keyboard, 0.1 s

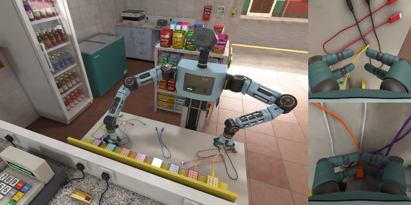R -309 996 792, -5 100 -7, 94 2 -33, 0, tips 19 -7 106, 19 6 106, -19 14 107, -19 -13 108. L 462 918 690, 0 100 0, 94 0 -34, 21, tips 19 19 109, 19 -19 109, -19 -19 110, -19 18 110. Base. Camera 1013, 0 61 80, 100 0 0

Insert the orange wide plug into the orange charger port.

R> z23 thumb 0 -2 1 index 0 2 1 middle 0 1 0 ring 0 -1 1
